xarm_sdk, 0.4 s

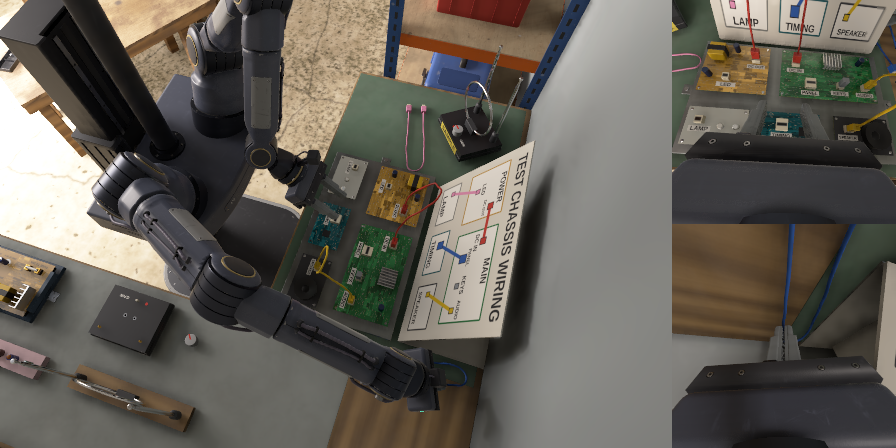R 757 -339 32, 48 18 -86, -35 94 0, 2. L 433 -30 97, 74 -1 -67, -1 -100 0, 49. Base. Camera 615 -510 1029, -16 41 -90, 95 31 -3
right.set_servo_cartesian([756.6, -338.9, 31.8, 179.9, 31.0, -159.4])
right.set_gripper_position(13)
left.set_servo_cartesian([433.1, -30.5, 97.3, 180.0, -47.6, -0.5])
left.set_gripper_position(377)
base.move(0.0, 0.0, 0.0)

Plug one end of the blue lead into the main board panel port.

right.set_servo_cartesian([729.7, -345.9, 124.6, 180.0, 30.5, -161.0])
right.set_gripper_position(1)
left.set_servo_cartesian([433.1, -30.5, 97.2, 180.0, -47.6, -0.5])
base.move(0.2, -0.1, 0.0)
